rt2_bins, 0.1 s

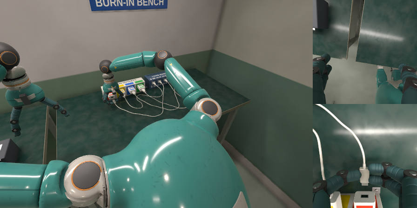R 587 -20 45, -2 -1 -100, 9 100 -1, 10, tips 0 -15 129, 12 13 130, -12 13 130. L 391 301 224, -1 0 -100, 0 -100 0, 126, tips 0 75 145, 12 -74 147, -12 -74 147. Base. Camera -142 193 600, 63 -47 -62, -58 -81 2

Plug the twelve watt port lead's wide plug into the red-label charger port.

0 132 127 129 128 128 128 255 128 128 128 128 128 128 128 128 128 128 128 128 128 128 128 0 128 128 128 128 128 128 128 128 128 128 128 128
